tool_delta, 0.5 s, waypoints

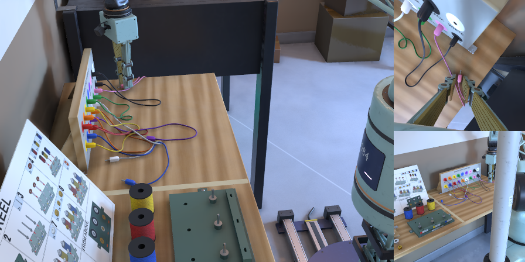R -265 739 1436, 0 100 0, -55 0 83, 23. Base. Camera 766, -1 56 83, 100 2 0

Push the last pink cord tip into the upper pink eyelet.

R500500501500500500477 B500500500
